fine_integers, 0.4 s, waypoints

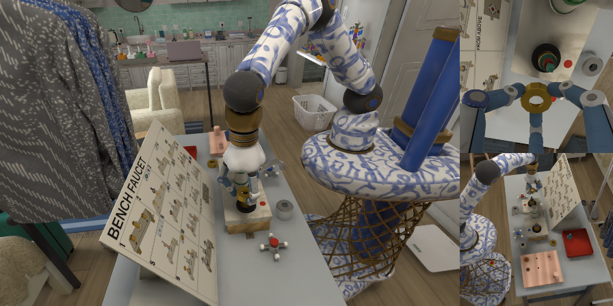R 444 322 146, -1 0 -100, -99 11 1, 34, tips 0 -25 146, 22 12 146, -22 12 145. Base. Camera 446 729 536, 6 -83 -56, -100 -4 -4
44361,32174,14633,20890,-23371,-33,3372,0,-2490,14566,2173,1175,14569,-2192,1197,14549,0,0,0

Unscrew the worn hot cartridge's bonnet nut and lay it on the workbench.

44640,35544,11214,10955,-29419,15,1873,0,-840,13850,162,-81,13464,-242,29,13549,16,-11,2
